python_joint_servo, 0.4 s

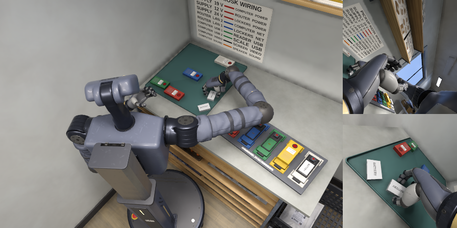R joints 67 70 -78 94 113 -59 -58, 500 -317 24, 0 0 -100, 32 95 0, 50, tips 15 15 124, 24 79 125, 6 80 125, -10 40 66, -22 39 60. L joints -6 12 -22 137 110 -45 19, 269 -23 281, -52 -77 38, -85 41 -34, 52, tips 15 -14 124, 21 -80 125, 4 -80 125, -12 -81 122, -27 -83 109. Torso joints 616. Base. Camera -436 -342 1154, 57 18 -80, 10 -98 -15
right.servo_j([1.170, 1.217, -1.354, 1.642, 1.966, -1.023, -1.021])
right.gripper.move(0.050)
right.move_thumb(0.015, 0.015, 0.124)
right.move_index(0.024, 0.079, 0.125)
right.move_middle(0.006, 0.080, 0.125)
right.move_ring(-0.010, 0.040, 0.066)
right.move_little(-0.022, 0.039, 0.060)
left.servo_j([-0.109, 0.213, -0.378, 2.393, 1.922, -0.782, 0.338])
left.gripper.move(0.052)
left.move_thumb(0.015, -0.014, 0.124)
left.move_index(0.021, -0.080, 0.125)
left.move_middle(0.004, -0.080, 0.125)
left.move_ring(-0.012, -0.081, 0.122)
left.move_little(-0.027, -0.083, 0.109)
torso.move(0.616)
base.move(0.000, 0.000, 0.000)

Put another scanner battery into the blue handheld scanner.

right.servo_j([1.164, 1.219, -1.353, 1.645, 1.967, -1.014, -1.026])
right.gripper.move(0.037)
right.move_thumb(0.015, 0.021, 0.124)
right.move_index(0.024, 0.075, 0.125)
right.move_middle(0.006, 0.076, 0.125)
right.move_little(-0.021, 0.039, 0.060)
left.move_thumb(0.015, -0.013, 0.124)
left.move_ring(-0.012, -0.080, 0.122)
left.move_little(-0.028, -0.084, 0.110)
